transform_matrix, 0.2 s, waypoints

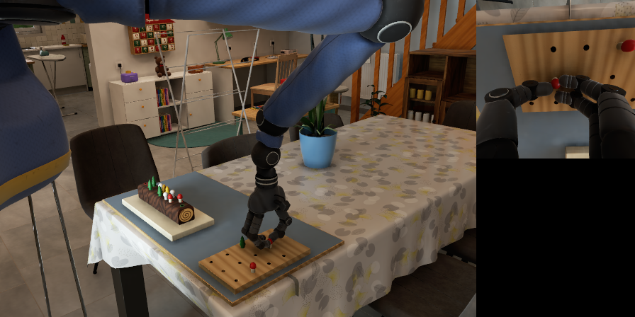R 593 -405 44, 1 0 -100, -81 59 -1, 5, tips 0 -16 158, 15 14 160, -15 9 159. Camera -398 -737 670, 87 36 -34, 37 -93 -4
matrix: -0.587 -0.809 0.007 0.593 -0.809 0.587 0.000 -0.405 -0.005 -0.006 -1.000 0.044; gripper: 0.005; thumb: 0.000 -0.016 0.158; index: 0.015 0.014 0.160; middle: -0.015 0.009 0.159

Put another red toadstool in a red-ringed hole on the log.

matrix: -0.587 -0.809 0.007 0.593 -0.809 0.588 0.000 -0.405 -0.004 -0.006 -1.000 0.053; gripper: 0.000; thumb: 0.000 -0.014 0.157; index: 0.015 0.009 0.158
